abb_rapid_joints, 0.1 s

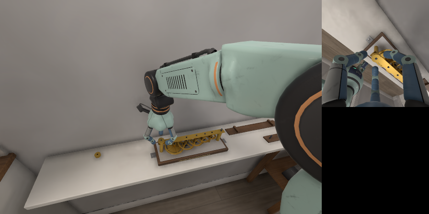R joints -16 5 103 -3 62 92, 409 110 111, 0 0 -100, 26 -97 0, 44, tips 0 -30 147, 26 15 146, -26 15 146. Torso joints 156. Base. Camera 65 190 558, 75 -18 -63, -23 -97 0
MoveAbsJ [-15.5,4.6,102.7,-3.3,61.7,91.8], vmax, fine, tool0;
g_MoveTo 44.4;
Set_thumb [0.0,-30.2,146.6];
Set_index [26.0,15.3,146.3];
Set_middle [-26.5,14.8,146.3];
Set_torso [156.2];
Set_base [0.0,0.0,0.0];

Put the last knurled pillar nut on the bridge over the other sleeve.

MoveAbsJ [-17.7,4.4,99.9,-3.9,64.5,89.6], vmax, fine, tool0;
g_MoveTo 44.3;
Set_thumb [0.0,-30.1,146.7];
Set_index [25.6,15.3,146.4];
Set_middle [-26.6,14.9,146.2];
